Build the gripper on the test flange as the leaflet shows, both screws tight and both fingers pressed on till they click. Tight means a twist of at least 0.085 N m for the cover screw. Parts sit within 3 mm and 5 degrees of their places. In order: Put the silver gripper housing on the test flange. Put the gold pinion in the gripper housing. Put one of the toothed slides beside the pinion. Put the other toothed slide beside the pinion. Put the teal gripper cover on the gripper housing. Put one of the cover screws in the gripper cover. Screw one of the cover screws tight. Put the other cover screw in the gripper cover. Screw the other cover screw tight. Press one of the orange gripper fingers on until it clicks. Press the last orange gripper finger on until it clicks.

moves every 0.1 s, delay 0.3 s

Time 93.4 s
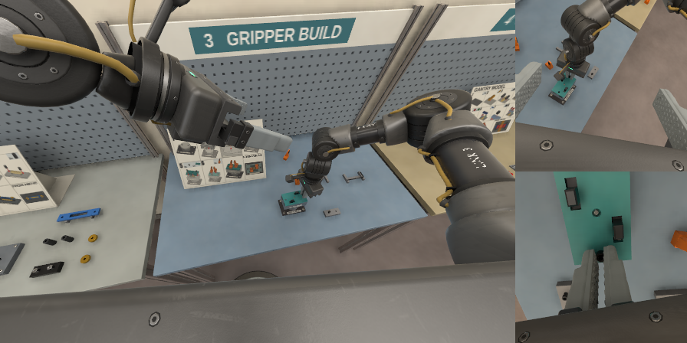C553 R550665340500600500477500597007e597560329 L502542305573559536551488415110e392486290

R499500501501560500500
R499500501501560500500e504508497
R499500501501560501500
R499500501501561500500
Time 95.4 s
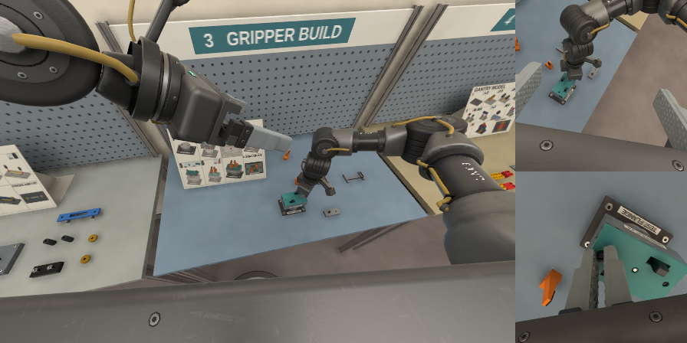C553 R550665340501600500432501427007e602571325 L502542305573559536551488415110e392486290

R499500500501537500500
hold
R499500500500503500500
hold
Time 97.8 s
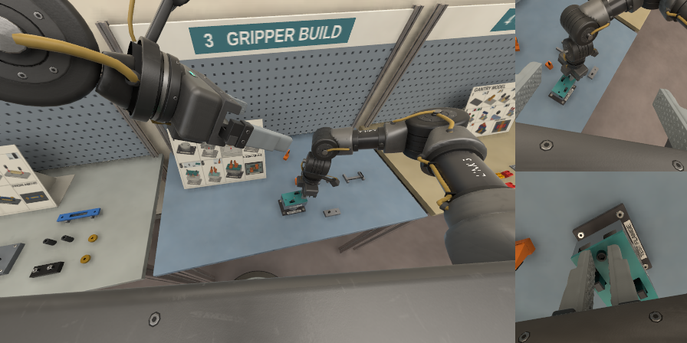C553 R550666340500600500502500400014e601567327 L502542305573559536551488415110e392486290

R500500500500440500500
R500500500500441499500e493490504
R500499500500440500500
R500500500500439500500
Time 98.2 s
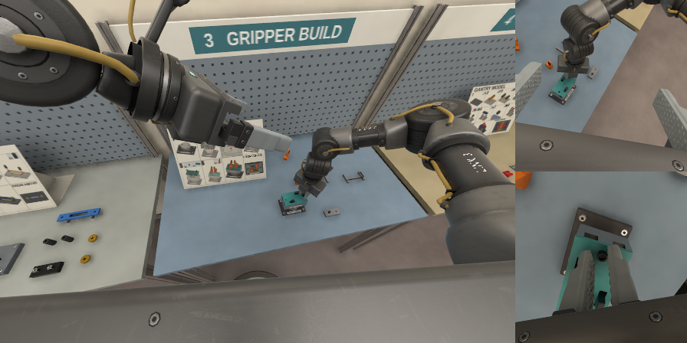C553 R550666340500600500575500434014e599563328 L502542305573559536551488415110e392486290

R500500500500439500500
R500500500500441500500e498496501
R500499500500440500500
R500500500500441500500e497499501
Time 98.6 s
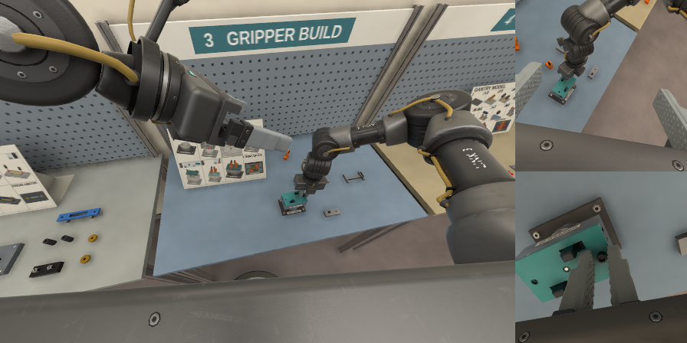C553 R550665340500600501599500511014e597559329 L502542305573559536551488415110e392486290

R500500500500439500500e500500500
R500500499499439500500
R500499500500440500500e502503499
R500500500500440500500
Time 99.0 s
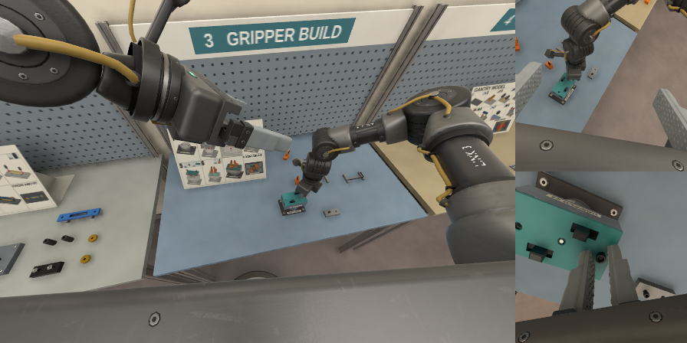C553 R549666341500600501560499580014e596558330 L502542305573559536551488415110e392486290

R500500499500440500500e500500500
R500499500500440500500e500499500
R500500499500441500500
R500501500500453500500
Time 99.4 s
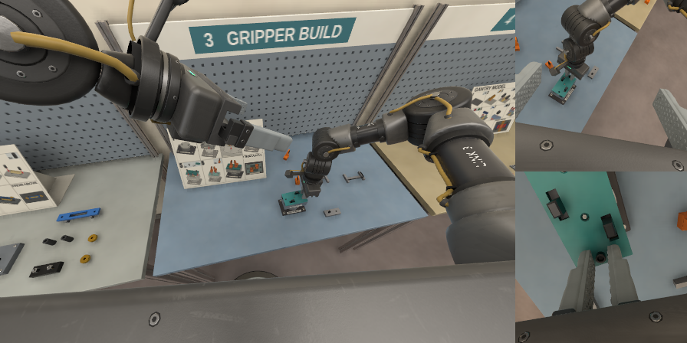C553 R550665340500600500481500598014e597558329 L502542305573559536551488415110e392486290

R500500500500474500500
R500500500
hold
hold
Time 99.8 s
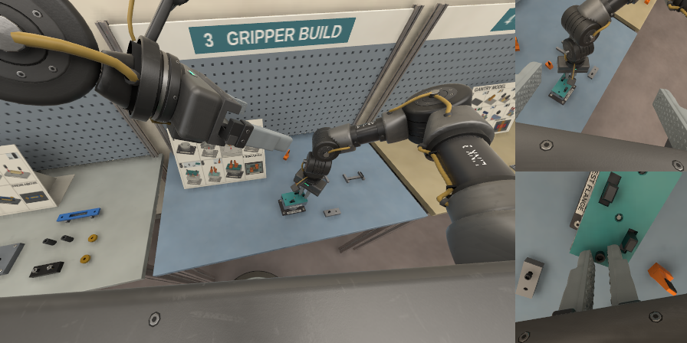C553 R550665340500600500422500562014e596557330 L502542305573559536551488415110e392486290

R500500500500500500485
hold
hold
hold
R499499500500512500500
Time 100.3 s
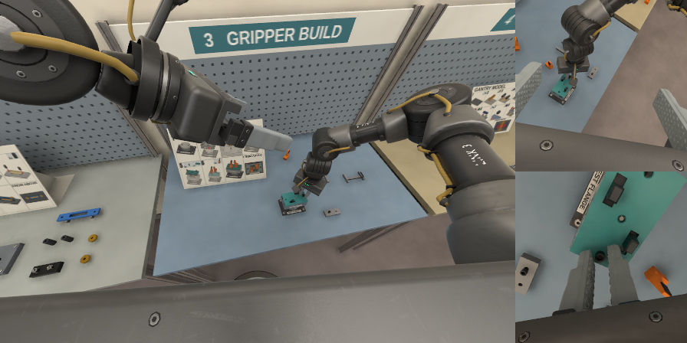C553 R550665340500600500420500560014e596557330 L502542305573559536551488415110e392486290

R499499500500534500500
R499499500500552500500
R499500500500559500500
R499500500501560500500
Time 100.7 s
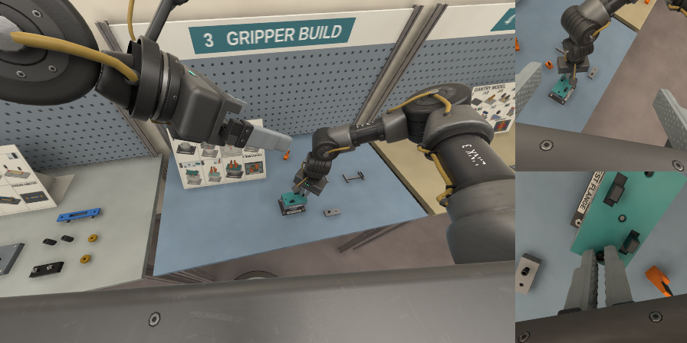C553 R550665340500600500423500564008e596557330 L502542305573559536551488415110e392486290

R499500500501561500500e505509497
R499500501500561501500
R499499501500561501500
R499499501501560500500
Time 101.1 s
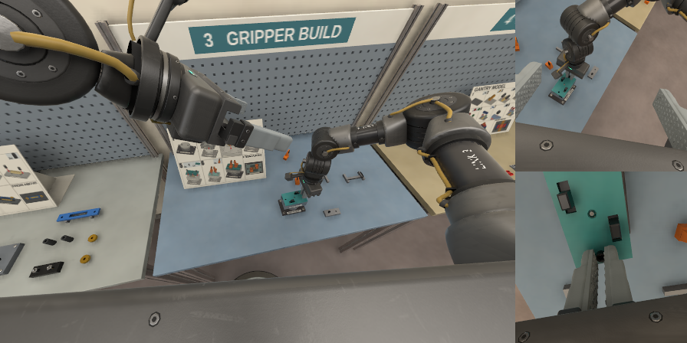C553 R550665340501600500487500599008e598561329 L502542305573559536551488415110e392486290

R499500501501560500500
R499500501501560500500
R499500501501560500500e504507497
R499499501500560500500
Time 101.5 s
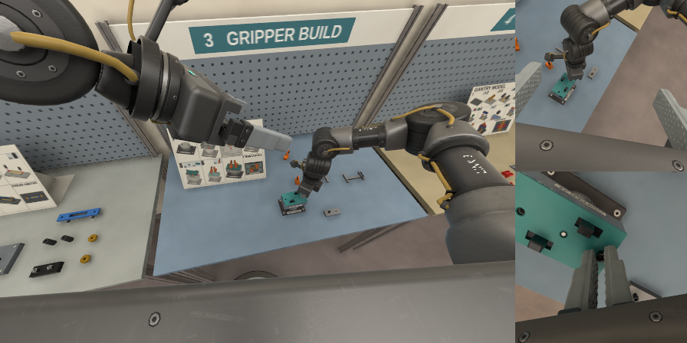C553 R550665340500600500564500577008e600565327 L502542305573559536551488415110e392486290

R499499501500560500500
R500499501501560500500
R500499501501560500500e503507497
R500499501501560501500e500499500
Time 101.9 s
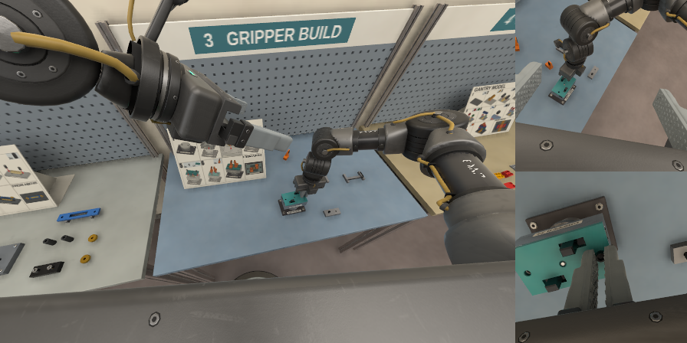C553 R550665340500600500600500505008e601569326 L502542305573559536551488415110e392486290

R500499501501560500500
R500499501501561500500e502501499
R500499501500560500500e500497501
R500499501500560501500
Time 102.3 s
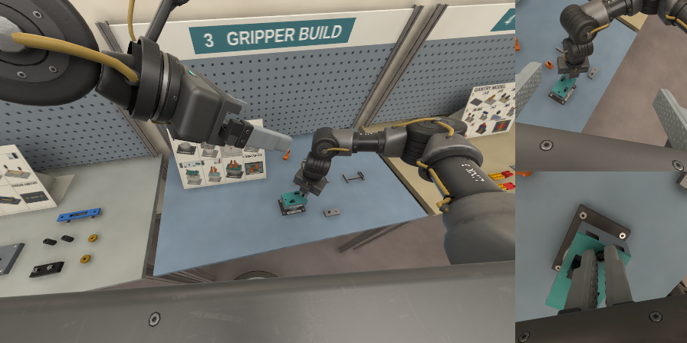C553 R550666340500600500572500431008e602571325 L502542305573559536551488415110e392486290

R500499500500560500500e499501500
R500499500501560500500e499497501
R500499500500560500500
R500499500500560500500e502501499
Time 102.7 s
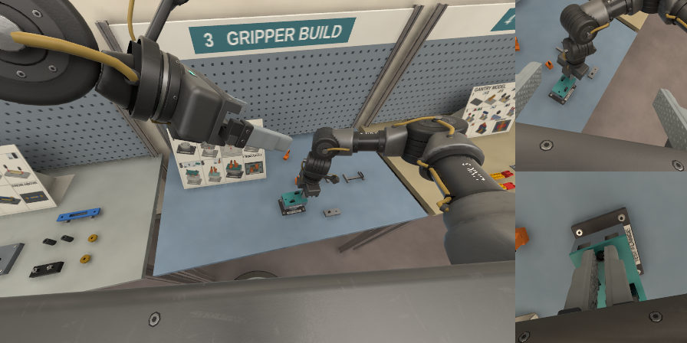C553 R550665340500600500498500400008e602571325 L502542305573559536551488415110e392486290

R500499500500560500500e499498501
R500499500500560500500
R500499500500560500500e501502499
R500499500500548500500
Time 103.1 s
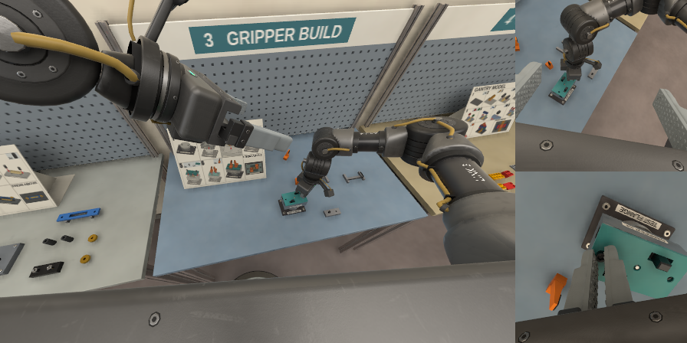C553 R550665340500600500425500434008e602572325 L502542305573559536551488415110e392486289

R500499500500526500500
hold
hold
hold
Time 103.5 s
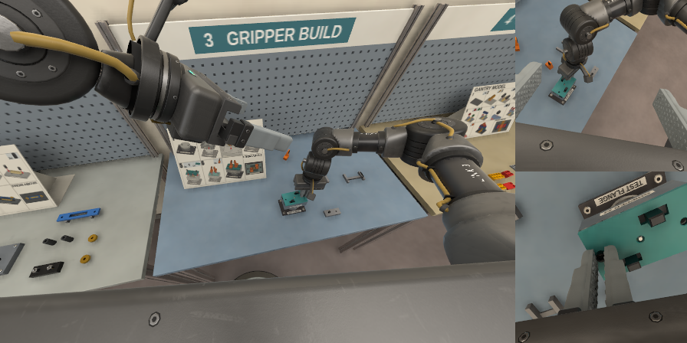C553 R550666340500600500400500505008e602572325 L502542305573559536551488415110e392486289

hold
hold
R500498500
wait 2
R500498500501500500514
R500498500501500500506
hold
R500500499
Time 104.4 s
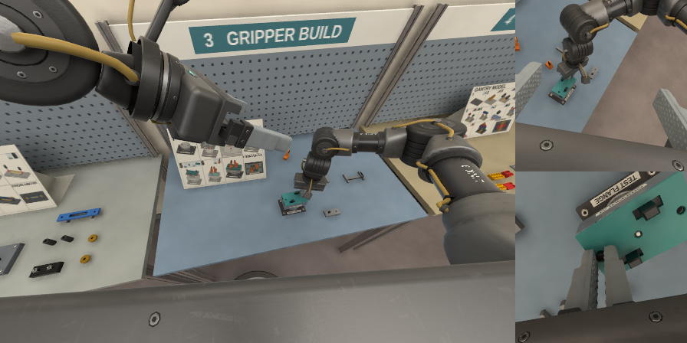C553 R550665340500600500401501512008e602573325 L502542305573559536551488415110e392486289

hold
hold
R500500500500488500500
R500500500500466500500
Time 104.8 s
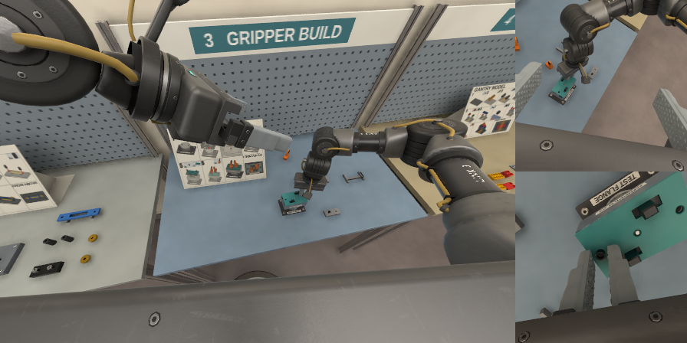C553 R550665340500600500401500512014e602572325 L502542305573559536551488415110e392486290

R500500500500448500500
R500500500499441500500e497489504
R500499500499440500500
R499499500500440500500
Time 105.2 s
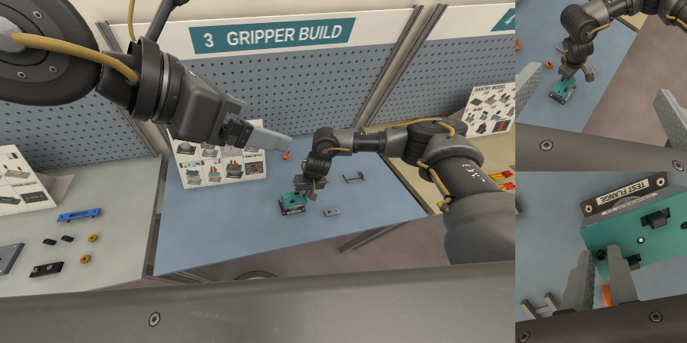C553 R550665340500600500401500484014e602572325 L502542305573559536551488415110e392486290

R499499500500441500500
R500500499500440500500e496488504
R500500500500440500500
R500500500500440500500
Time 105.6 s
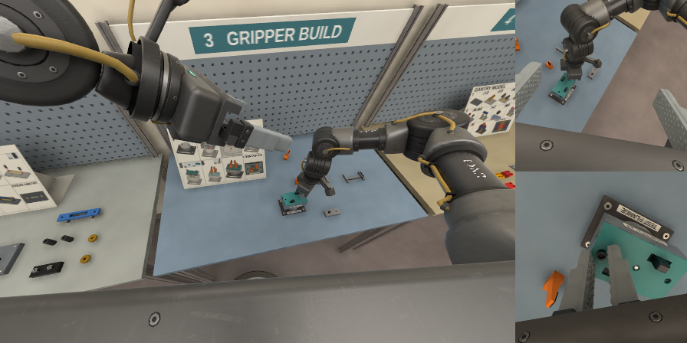C553 R550665340500600500444500417014e601568326 L502542305573559536551488415110e392486290

R500500500500440500500
R500499500500441500500e496490503
R500500500500441500500
R500499500500439500500
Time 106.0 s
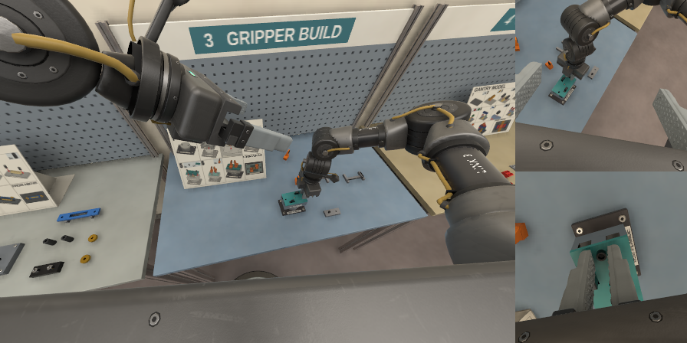C553 R550665340500600500524500403014e600564328 L502542305573559536551488415110e392486290

R500500499500440500500e493488504
R500499500500440500500
R500500500500441500500e498496501
R500500500500440500500
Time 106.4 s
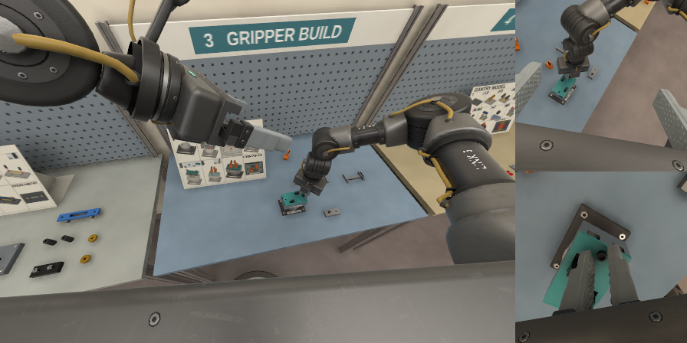C553 R550665340500600500587500451014e598561329 L502542305573559536551488415110e392486290

R500500499500440500500e500500500
R500499500500440500500e500500500
R500500500500441500500
R500500500500440500500e500500500
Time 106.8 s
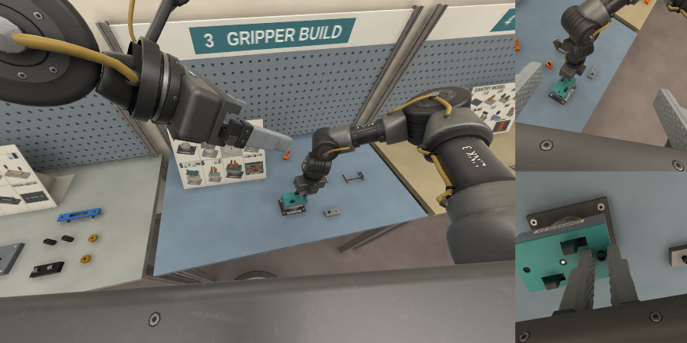C553 R550665340500600500595500530014e597558330 L502542305573559536551488415110e392486290

R500500500500440500500e500500500
R500500499500440500500e502503499
R500500500500441500500e502503499
R500500500500440500500
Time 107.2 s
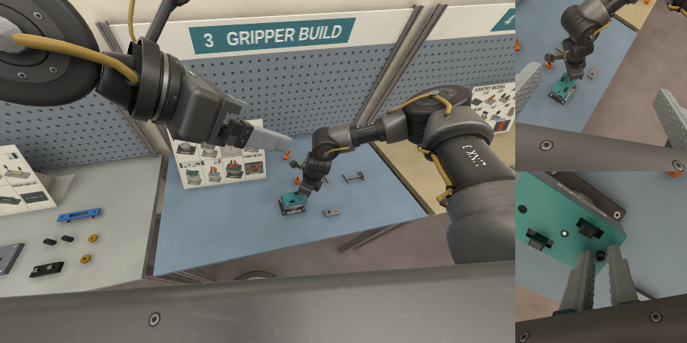C553 R550665340500600500543500590014e596557330 L502542305573559536551488415110e392486290

R500500500500440500500
R500499500500441500500
R500500499500453500500
R500499500500474500500
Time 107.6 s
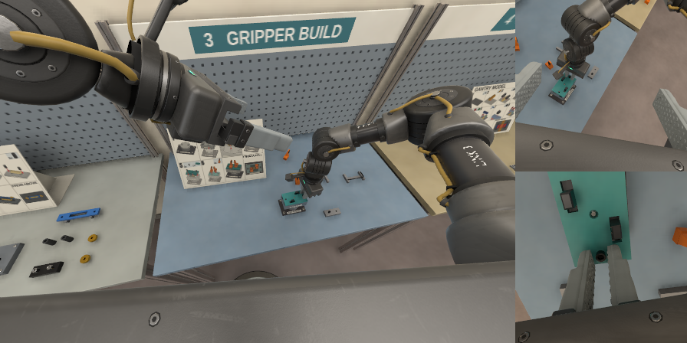C553 R550665340500600500463500593014e596558330 L502542305573559536551488415110e392486289

hold
hold
hold
hold
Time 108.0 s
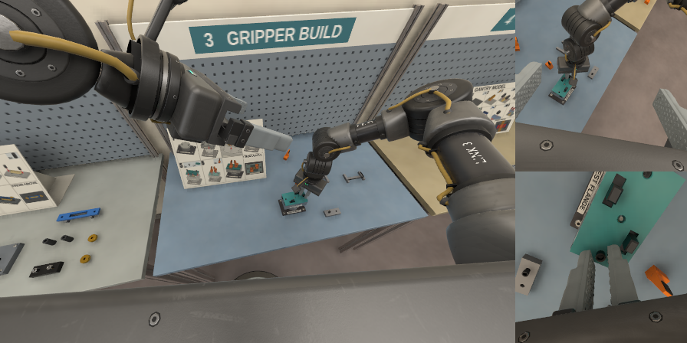C553 R550665340500600500421500561014e595555330 L502542305573559536551488415110e392486289

hold
R500501500
hold
R500501500
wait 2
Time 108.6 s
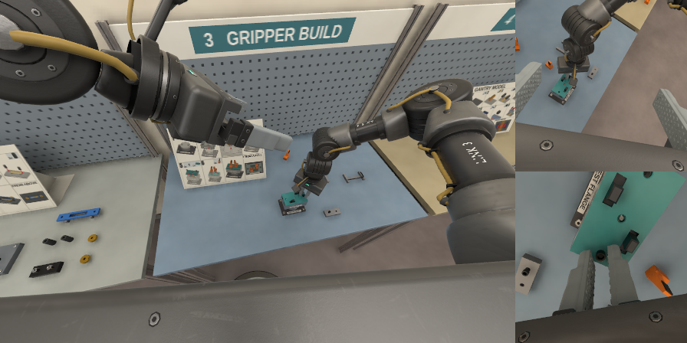C553 R550665340500600500421500562014e595555330 L502542305573559536551488415110e392486289

R500500500500500500485
hold
hold
hold
hold
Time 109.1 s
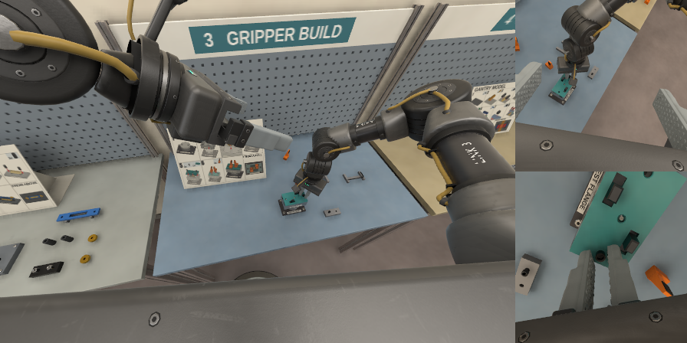C553 R550665340500600500421500562011e595555330 L502542305573559536551488415110e392486289

hold
R499499500500512500500
R499499500500534500500
R499500500500551500500e504508498
R499500500500559500500
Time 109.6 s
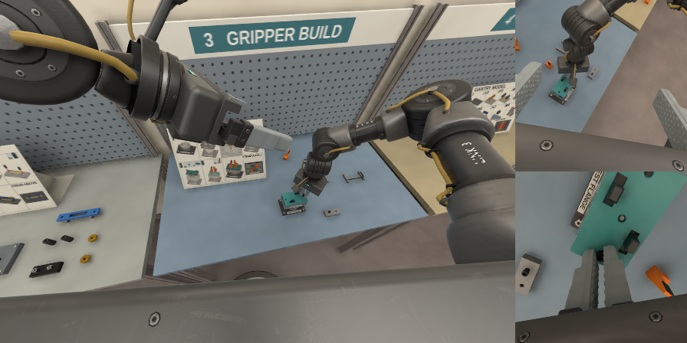C553 R550665340500600500422500562007e595555330 L502542305573559536551488415110e392486289

R499500500500560500500
R499499500500560500500
R499499500500560501500
R499500500501560501500e505508497
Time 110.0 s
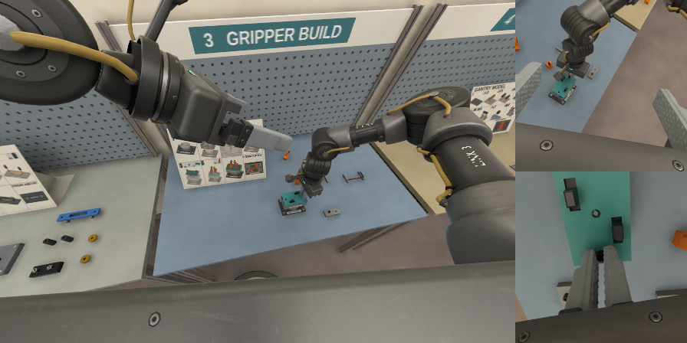C553 R550665340500600500479500598007e596558330 L502542305573559536551488415110e392486290

R499500500501561500500
R499499501500559500500
R499499501500559500500
R499500501500560500500
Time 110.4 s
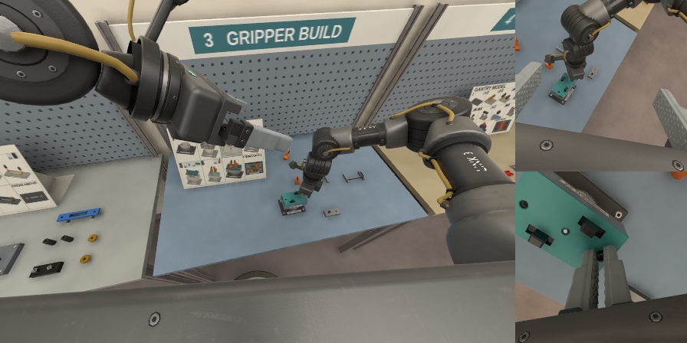C553 R550665340500600500557500582007e599562328 L502542305573559536551488415110e392486290

R499500501501560500500
R500500500501560501500
R500500500501559501500e503507497
R500499501500560500500
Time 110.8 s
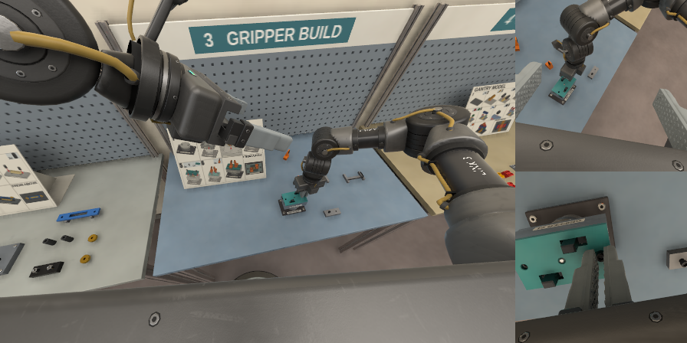C553 R550665340500600500599500514007e600566327 L502542305573559536551488415110e392486290

R499499501500552500500
R499499501500538500500
R499500500500526501500
R499499500500521501500
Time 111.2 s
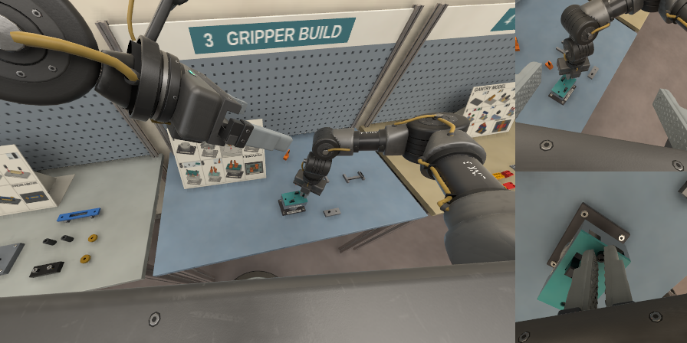C553 R550665340500600500579500438009e602570326 L502542305573559536551488415110e392486290

R499499500500520500500
R499499500500519500500e498499501
R499499500500527500500e498495502
R499499500501542500500e500496501
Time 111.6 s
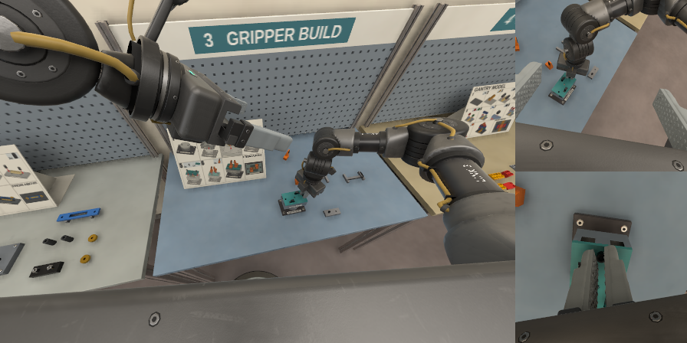C553 R550665340500600500551500414008e603572325 L502542305573559536551488415110e392486290

R499499500500554500500
R499500501500559500500e499498501
R500500501500552500500
R499499501501537500500
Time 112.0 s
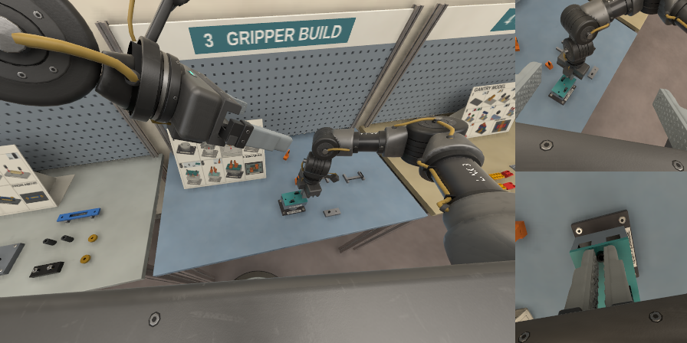C553 R550665340500600500507500400008e602571325 L502542305573559536551488415110e392486290

R499499501501525500500
R500499500500521500500e500500500
R500499500500520500500
R500499500500519500500e501498500
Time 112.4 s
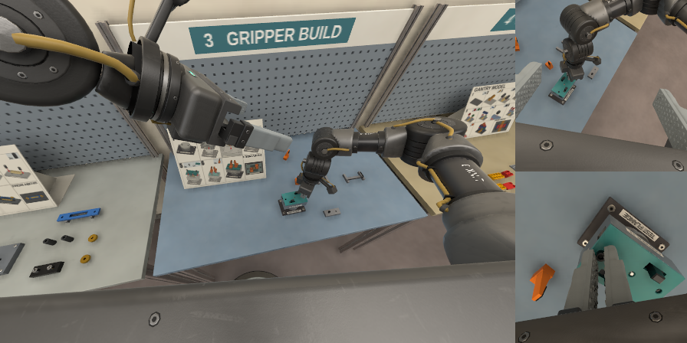C553 R549665340500600500447500415008e602572325 L502542305573559536551488415110e392486290

R500499499500527500500e499494502
R500499499500542500500
R500499500500554500500e501503499
R500500500500490500500
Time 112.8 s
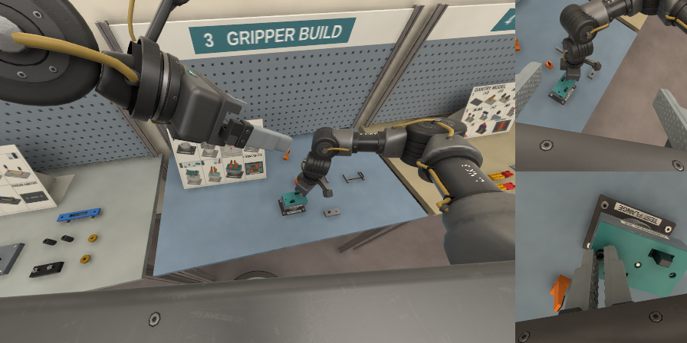C553 R550666340500600500425500433008e602572325 L502542305573559536551488415110e392486289

hold
hold
hold
hold
